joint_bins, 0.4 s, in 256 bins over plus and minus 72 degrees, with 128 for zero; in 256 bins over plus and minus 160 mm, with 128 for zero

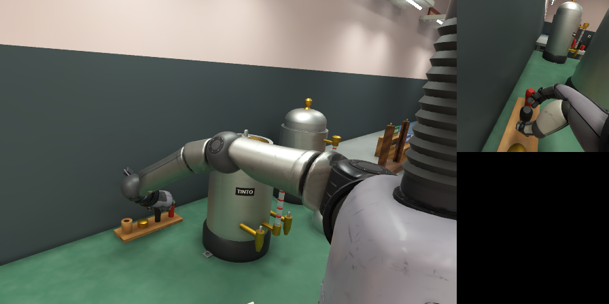R joints 95 35 29 46 86 71 -10, 563 -512 65, 40 -45 -80, -75 -66 0, 36, tips 13 15 105, 20 63 106, 6 64 105, -9 34 55. Torso joints 695. Base. Camera 194 276 525, 18 -94 -29, -97 -21 7

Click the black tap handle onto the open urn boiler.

128 128 128 128 128 128 128 71 128 134 128 128 120 128 128 122 128 128 128 128 128 128 128 128
